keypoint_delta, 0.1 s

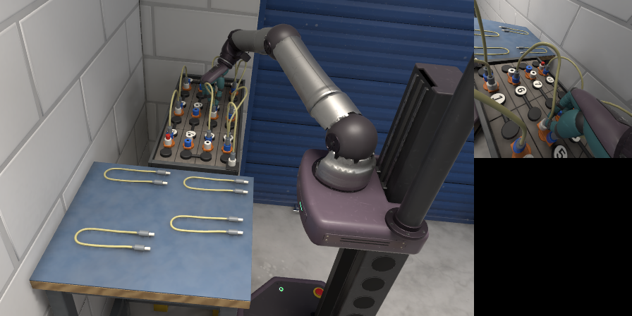R -21 721 1251, 10 97 -21, -89 -1 -47, 0, tips 16 39 125, 17 56 127, 6 44 68, -10 41 60, -21 41 55. Base. Camera 792, 5 61 79, 100 -9 0

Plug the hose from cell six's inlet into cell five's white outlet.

R503521498503499499503499499t501517494i502482494m500501498r500501498l500500499
